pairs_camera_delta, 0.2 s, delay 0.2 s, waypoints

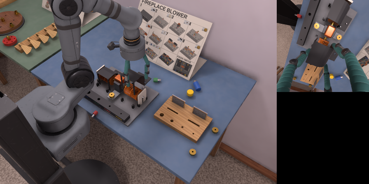R -18 -67 1091, 3 65 76, -49 -65 58, 88. Base. Camera 940, -3 -65 -76

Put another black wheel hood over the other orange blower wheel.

position x=+1 y=+12 z=+14 grip=-12
